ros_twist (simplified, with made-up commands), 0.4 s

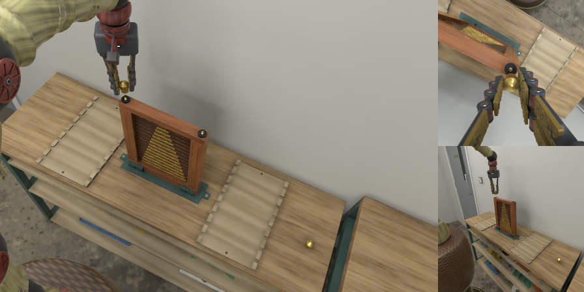R 588 150 387, 0 0 -100, -52 85 0, 24. Base. Camera 72 -278 1103, 54 15 -83, 42 -90 12

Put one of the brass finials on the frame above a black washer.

twist: {linear: {x: -0.010, y: -0.009, z: -0.008}, angular: {x: 0.00, y: 0.00, z: 0.00}}
gripper: {position: 0.000}
cmd_vel: {linear: {x: 0.000, y: 0.000}, angular: {z: 0.000}}
